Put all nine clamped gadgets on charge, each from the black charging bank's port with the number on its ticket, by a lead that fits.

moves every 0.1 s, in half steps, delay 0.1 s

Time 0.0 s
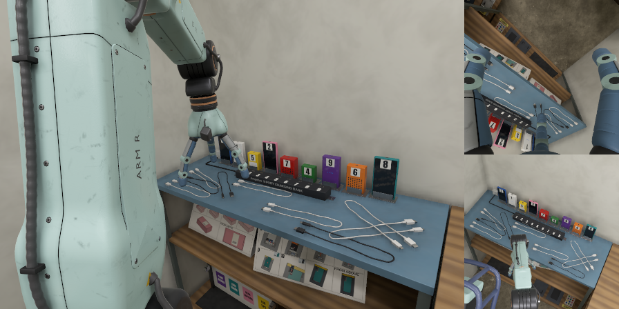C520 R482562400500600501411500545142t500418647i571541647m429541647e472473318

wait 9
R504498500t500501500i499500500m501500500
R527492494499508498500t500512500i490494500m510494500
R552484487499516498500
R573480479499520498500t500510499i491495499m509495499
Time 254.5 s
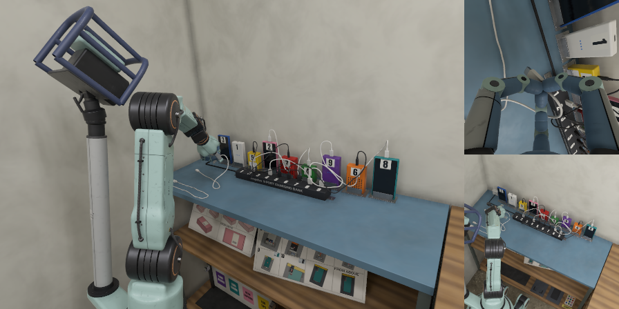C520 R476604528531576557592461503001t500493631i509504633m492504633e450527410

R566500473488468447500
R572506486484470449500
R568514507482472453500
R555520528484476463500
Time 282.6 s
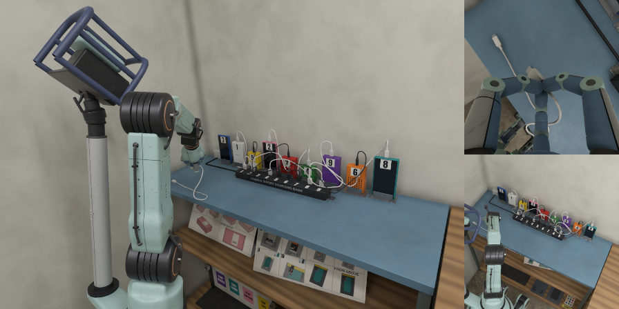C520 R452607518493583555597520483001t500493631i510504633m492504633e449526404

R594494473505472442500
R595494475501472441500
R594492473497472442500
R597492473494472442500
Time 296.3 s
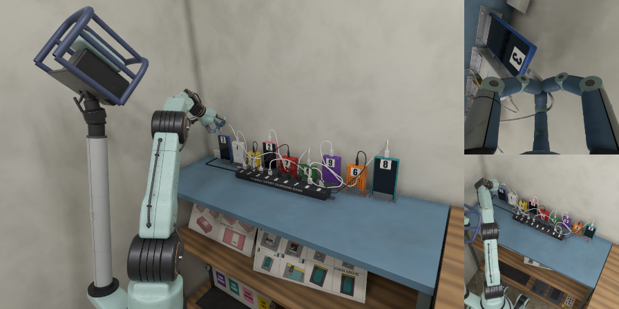C520 R479581578550565558545424546002t500493631i509504632m491504632e447548456

hold
hold
hold
R497502500497500497500
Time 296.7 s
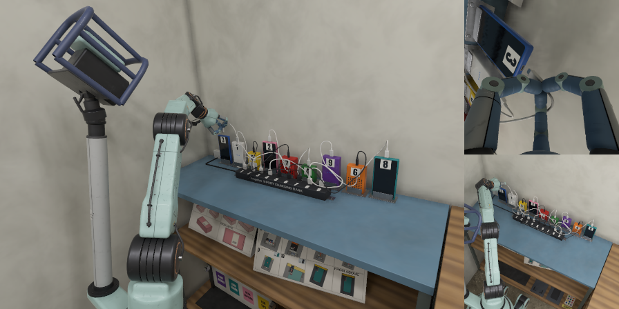C520 R480582580551563558544423546002t500493631i509504632m491504632e447549457

R494506500493500493500
R493508498490500493500
R494508497492500494500
R500506500
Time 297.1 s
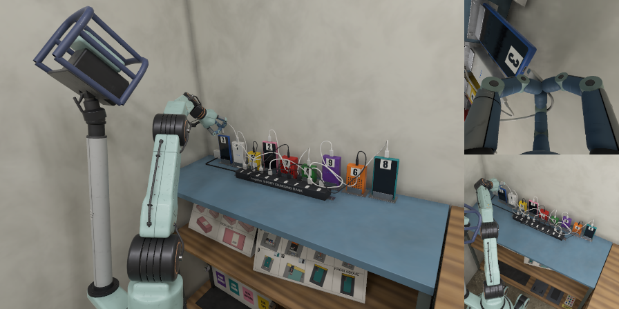C520 R479583580553564556541423549002t500493631i509504632m491504632e446550458

R504506501499500499500
R508506503
R510504502
R506506500
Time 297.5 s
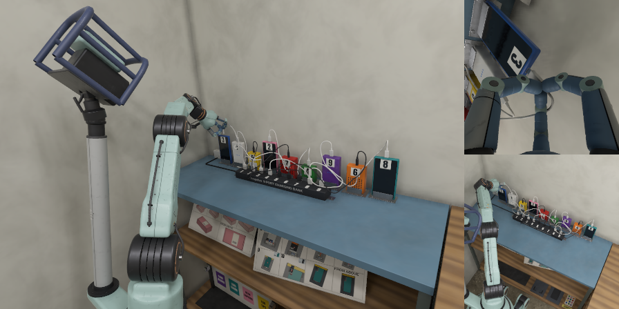C520 R480584580554564554540423551002t500493631i509504632m491504632e446551459

R500508500
R497512500
R497514500
hold
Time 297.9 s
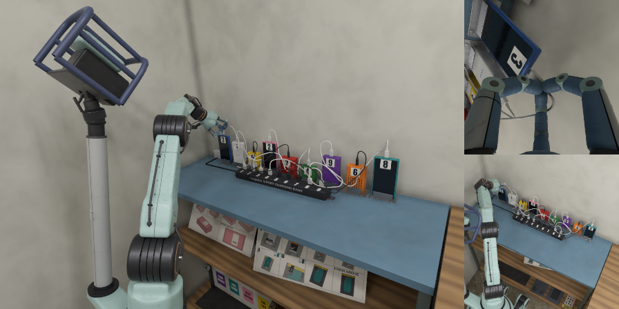C520 R480585580554564555539423550002t500493630i508506632m491505633e446551459

hold
hold
R500500503
R501494501
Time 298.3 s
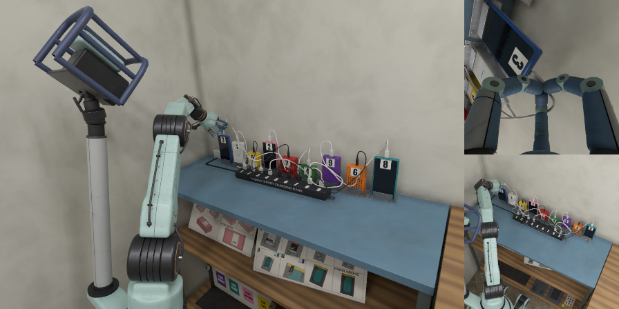C520 R480585580554564555540423551002t500493631i508506632m491505633e446551459

R504492501
R506494500
R506498500
hold
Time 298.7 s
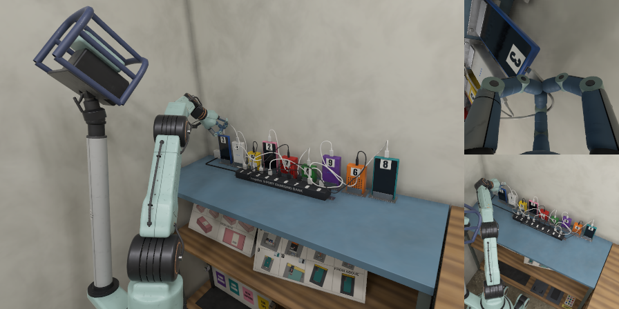C520 R481584580554564554540424551001t500493631i508504632m491504632e446551459

R500504500
R500508500
R500510500
R500514500
